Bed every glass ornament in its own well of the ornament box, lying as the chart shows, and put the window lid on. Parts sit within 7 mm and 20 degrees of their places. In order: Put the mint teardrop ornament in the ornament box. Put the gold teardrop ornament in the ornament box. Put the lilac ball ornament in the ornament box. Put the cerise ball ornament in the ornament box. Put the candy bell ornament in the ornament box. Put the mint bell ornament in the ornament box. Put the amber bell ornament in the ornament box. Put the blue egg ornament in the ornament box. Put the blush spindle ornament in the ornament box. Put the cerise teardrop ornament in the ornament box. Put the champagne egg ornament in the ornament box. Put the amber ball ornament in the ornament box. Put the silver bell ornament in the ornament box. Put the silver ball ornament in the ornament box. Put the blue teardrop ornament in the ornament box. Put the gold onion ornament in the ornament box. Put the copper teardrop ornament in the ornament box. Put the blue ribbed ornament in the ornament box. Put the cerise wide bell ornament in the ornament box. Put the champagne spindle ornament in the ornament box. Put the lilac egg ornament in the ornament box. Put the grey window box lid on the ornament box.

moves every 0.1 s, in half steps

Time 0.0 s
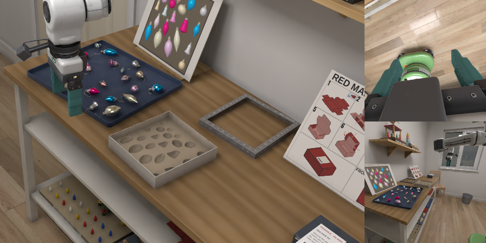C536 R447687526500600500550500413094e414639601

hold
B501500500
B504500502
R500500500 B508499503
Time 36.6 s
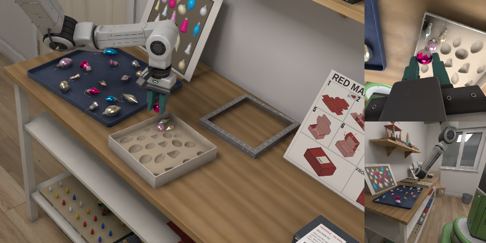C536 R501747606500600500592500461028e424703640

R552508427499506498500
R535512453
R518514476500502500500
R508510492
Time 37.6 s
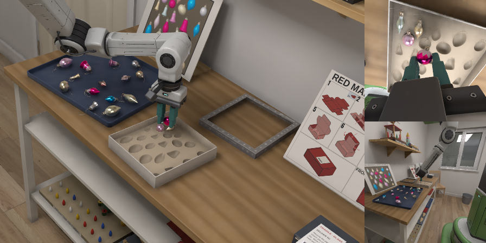C536 R508750597500600500591500458028e434702635

R500514500500496500500
R502530499500492500500
R502546499
R501554502
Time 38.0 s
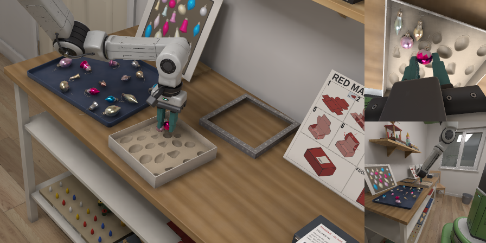C536 R508755597500600500592500462028e433704633

R500544500500498500500e496504493
R500528500500498500504
hold
hold
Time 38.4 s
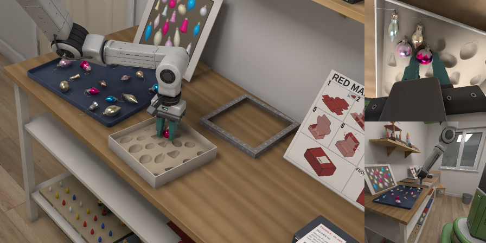C536 R508762597500600500593500462028e432704632

R500500500
hold
hold
hold
hold
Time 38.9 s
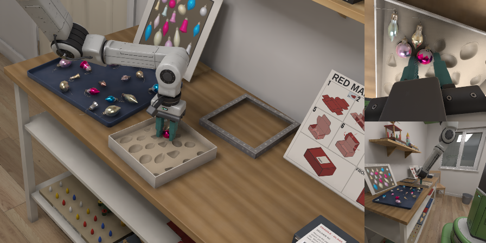C536 R508762597500600500593500462032e432704632

R500460500
R499424502
R489422520500506500500
R477444544500512500506e482488538
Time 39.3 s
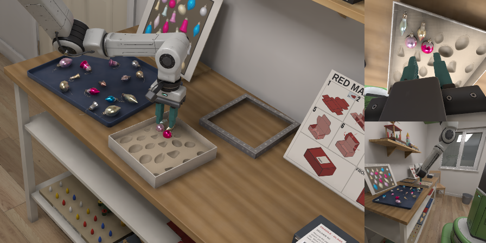C536 R507749600500600500592500460032e432703634

R463466575500518500500e456488550
R449482599501524502500e436488555
R443494609501526502500e424486554
R442498614500528500500e421482553
